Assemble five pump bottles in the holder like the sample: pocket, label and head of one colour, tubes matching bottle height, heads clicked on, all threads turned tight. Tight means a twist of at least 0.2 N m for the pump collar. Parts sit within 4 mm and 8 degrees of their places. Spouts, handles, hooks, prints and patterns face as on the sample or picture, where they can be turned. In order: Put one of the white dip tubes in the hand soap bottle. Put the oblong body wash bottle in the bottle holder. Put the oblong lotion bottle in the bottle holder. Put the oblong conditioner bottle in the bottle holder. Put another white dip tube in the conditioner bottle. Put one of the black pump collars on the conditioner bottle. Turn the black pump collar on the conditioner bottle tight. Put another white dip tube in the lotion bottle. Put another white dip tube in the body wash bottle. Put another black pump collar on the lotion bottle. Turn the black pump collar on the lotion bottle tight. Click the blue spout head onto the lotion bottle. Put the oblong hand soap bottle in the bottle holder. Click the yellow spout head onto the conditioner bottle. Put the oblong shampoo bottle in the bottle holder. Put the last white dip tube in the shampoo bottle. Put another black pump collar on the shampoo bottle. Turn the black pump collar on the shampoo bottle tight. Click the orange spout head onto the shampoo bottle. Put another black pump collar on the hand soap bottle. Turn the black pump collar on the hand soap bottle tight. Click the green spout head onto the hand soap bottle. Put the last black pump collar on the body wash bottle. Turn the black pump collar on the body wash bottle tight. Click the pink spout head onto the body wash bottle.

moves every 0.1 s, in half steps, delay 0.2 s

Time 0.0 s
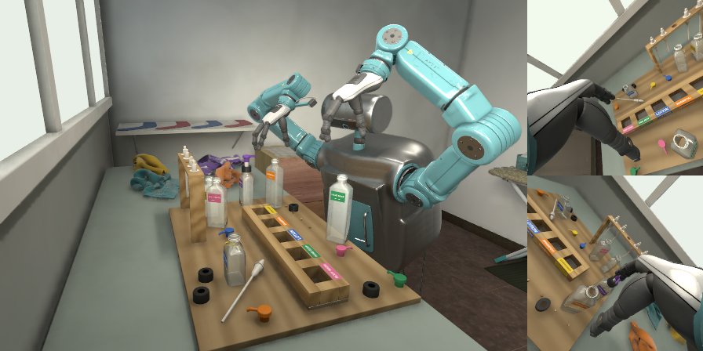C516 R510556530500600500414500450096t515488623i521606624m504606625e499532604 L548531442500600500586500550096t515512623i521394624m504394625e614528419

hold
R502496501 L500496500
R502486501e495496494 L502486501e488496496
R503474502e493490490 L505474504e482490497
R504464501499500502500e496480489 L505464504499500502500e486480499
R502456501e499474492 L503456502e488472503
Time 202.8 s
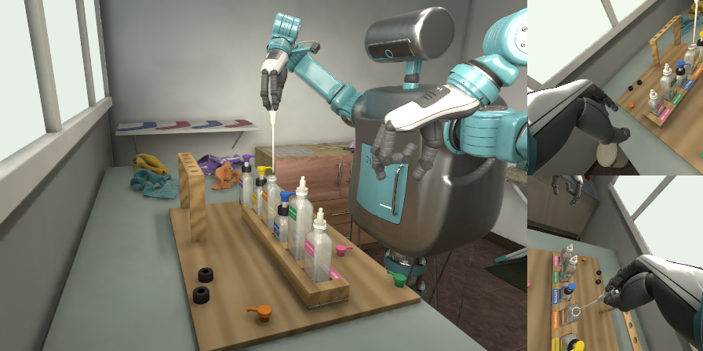C516 R507518467500600498457498410005t515535625i524554625m506557625e524482562 L554535374499598521600500503025t515481624i515426625m507456574e641522353

R501570498e490516505
R500582500e489518502
R500586500e486522504
R500586500e484524499
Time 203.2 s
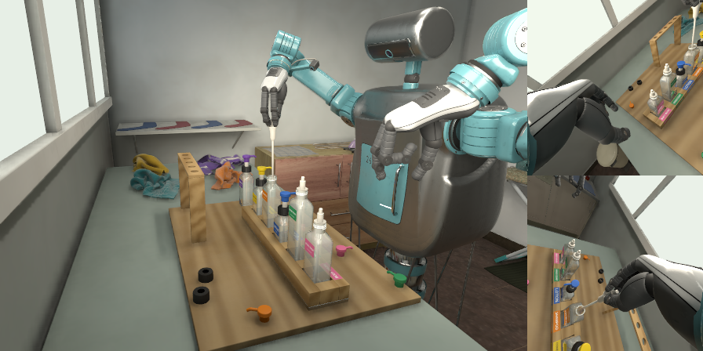C516 R507530467499600496457496410005t515535625i524554625m506557625e522486564 L554535374499598521600500503025t515481624i515426625m507456574e641522353

R500582500
R502572501
R502562501
R500548500
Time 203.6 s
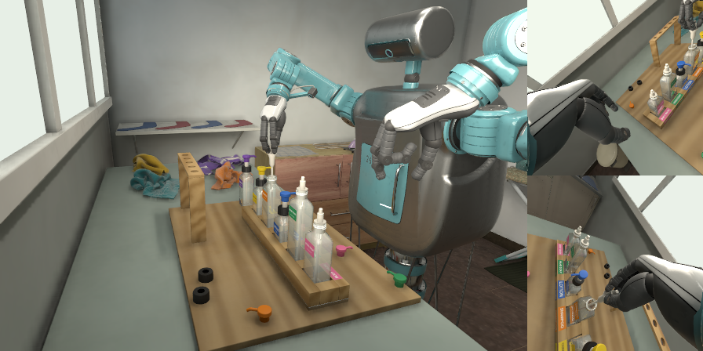C516 R507548467499600496457496410005t515535625i524554625m506557625e518491563 L554535374499598521600500503025t515481624i515426625m507456574e641522353

R498536499
R500526500
R500520500
R500512500
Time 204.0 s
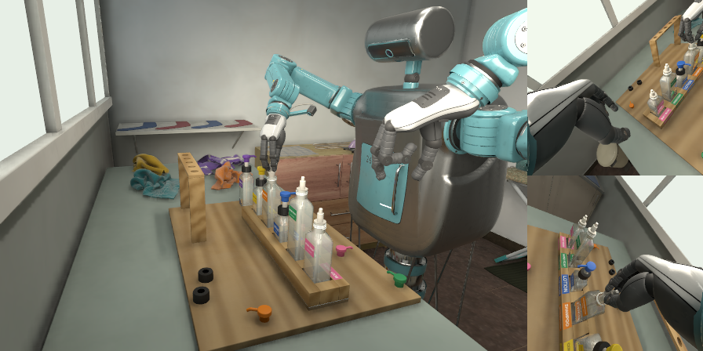C516 R507558467499600496457496410005t515535625i524554625m506557625e516495562 L554535374499598521600500503025t515481624i515426625m507456574e641522353

hold
hold
Rt499503499i500499499m500499499
Rt500501500i500501500m500500501
Rt500499500m500501500
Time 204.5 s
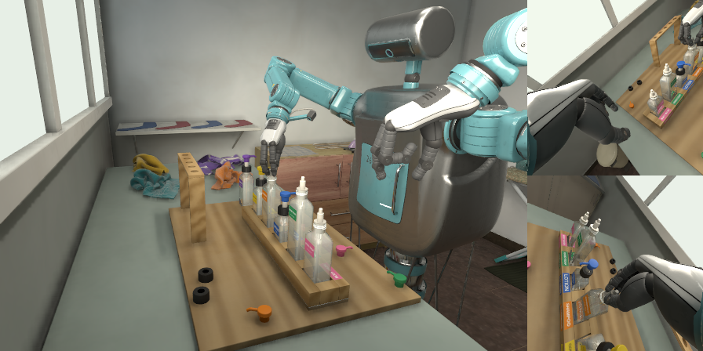C516 R508561467499600496457496410005t515535624i524554625m506557625e515496562 L554535374499598521600500503025t515481624i515426625m507456574e641522353

Rt500498500i500502500m500502500
Rt500497500i500502500m500503500
Rt500497500i500503500m500503500
Rt500491500i500513500m500510500
Rt500487500i500519500m500517500
Rt500485499i500524499m500522499
Rt500490500i500513500m500516500
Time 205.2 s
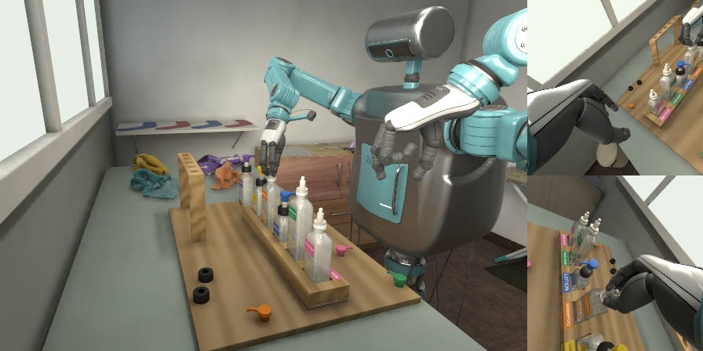C516 R508561467499600496457496410014t515531625i524558625m506561625e515496562 L554535374499598521600500503025t515481624i515426625m507456574e641522353

Ri500504500m500504500
Rm500497501
R500498500
hold
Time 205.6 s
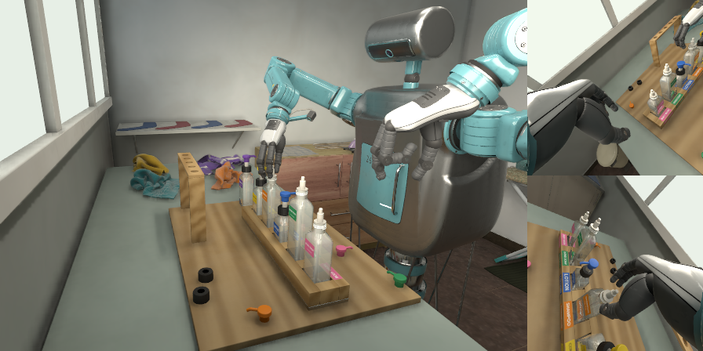C516 R507561467499600496457496410048t515517624i524579625m506581625e515496562 L554535374499598521600500503025t515481624i515426625m507456574e641522353

R500492500e506488502
R500480500
R500458500500496500500
R500436500500488500500
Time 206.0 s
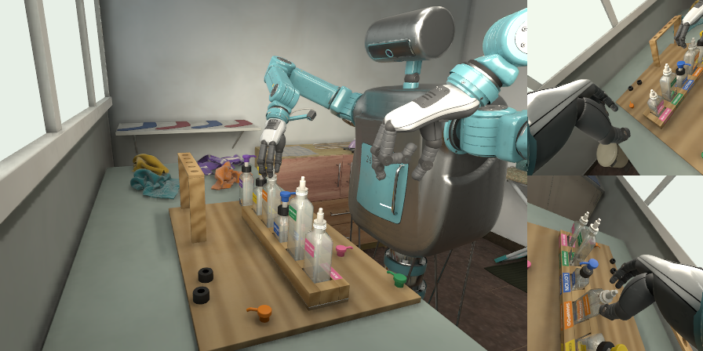C516 R507560467499600496457496410046t515516625i524577625m506577625e515496562 L554535374499598521600500503025t515481624i515426625m507456574e641522353

R502436507500478500500
R507456517500468500500
R512482532502464501500
R517502542502462501500
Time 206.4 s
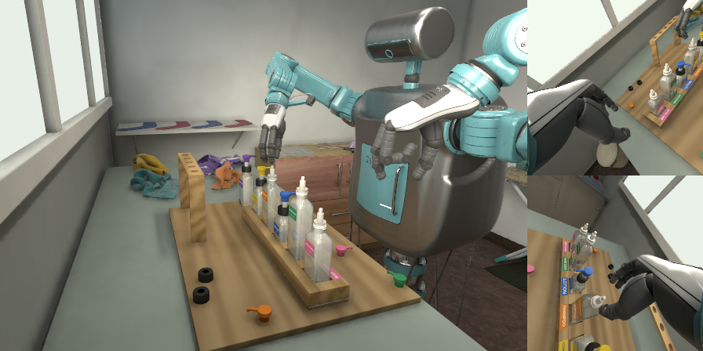C516 R508549467499600496465496406046t515516625i524577625m506577625e518493564 L554535374499598521600500503025t515481624i515426625m507456574e641522353

R520514547502462501500
R523522550501460498500
R523526555501460498500
R523530557502462501500e512536538
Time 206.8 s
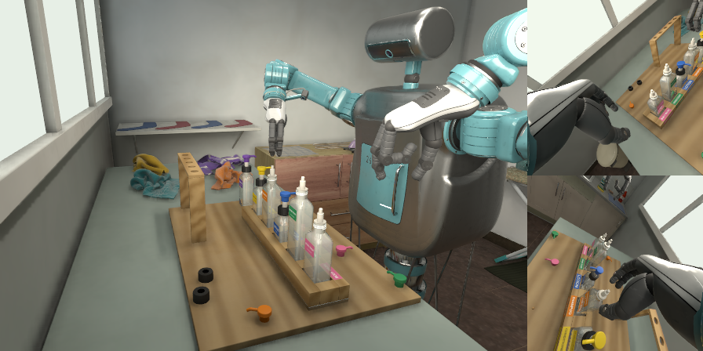C516 R511548475500600497491497400046t515516625i524577625m506577625e518500573 L554535374499598521600500503025t515481624i515426625m507456574e641522353

R523530555502462501500e516528539
R525530555502460501500
R525530555500460500500
R525530557502462501500
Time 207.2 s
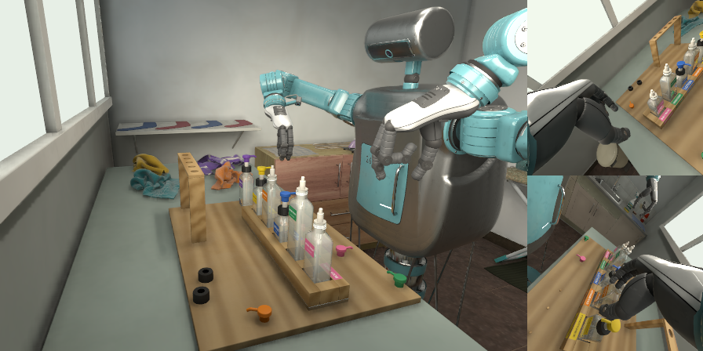C516 R516554487501600498519497402046t515516625i524577625m506577625e521508581 L554535374499598521600500503025t515481624i515426625m507456574e641522353

R523530557502462501500
R523530555502460501500
R523532550502460501500
R522534548502462501500
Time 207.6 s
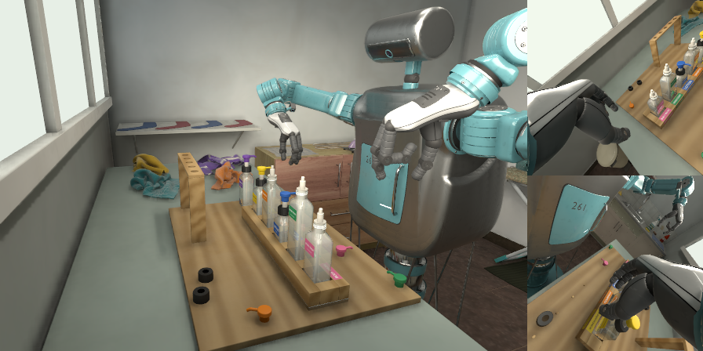C516 R521560499501600498546498411046t515516625i524577625m506577625e525514588 L554535374499598521600500503025t515481624i515426625m507456574e641522353

R517538542502462501500
R515544537502462501500
R513548530502462501500
R510550525500462500500e491508490
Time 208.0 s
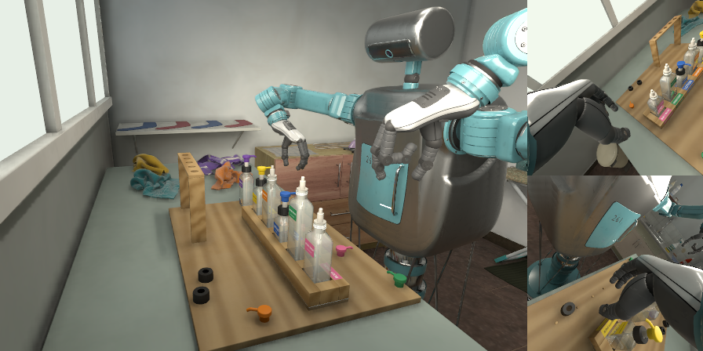C516 R526568509501600499569499427046t515516625i524577625m506577625e527519592 L554535374499598521600500503025t515481624i515426625m507456574e641522353

R509554518500462500500
R506558513502462501500
R504564508502462501500
R501566503500462500500
